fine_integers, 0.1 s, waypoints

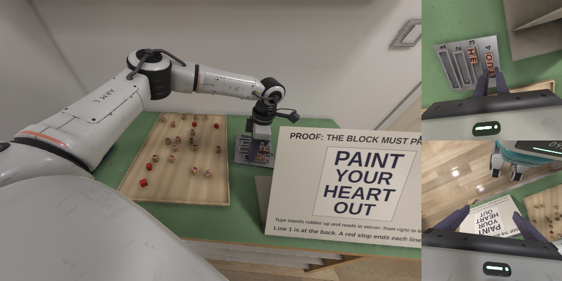R 343 -146 377, 0 0 -100, 0 100 0, 128. L 544 124 40, 0 0 -100, -92 -40 0, 19. Base. Head 34 43. Camera 139 46 465, 61 41 -68, 56 -83 0
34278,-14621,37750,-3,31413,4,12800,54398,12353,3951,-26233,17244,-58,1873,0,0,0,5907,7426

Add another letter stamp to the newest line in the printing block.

34274,-14617,37748,-4,31413,2,12800,54434,12366,3922,-26303,17152,-63,3073,-1,-2,-3,5879,7420
